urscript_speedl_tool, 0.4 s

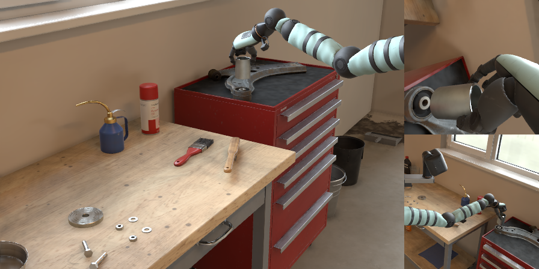R 151 467 1940, 7 86 51, -96 -8 27, 33, tips 14 14 124, 23 78 125, 5 45 62, -12 43 55, -28 40 51. Base. Camera 677, 0 37 93, 100 1 0

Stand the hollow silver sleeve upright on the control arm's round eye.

speedl(in_tool([0.051, -0.006, 0.082, -0.01, 0.00, -0.02]), a=5)
rq_move(209)
set_thumb([0.000, 0.000, 0.000])
set_index([0.000, 0.000, 0.000])
set_middle([0.000, 0.000, 0.000])
set_ring([0.000, 0.000, 0.000])
set_little([0.000, 0.000, 0.000])
set_base([0.000, -0.001, -0.001])
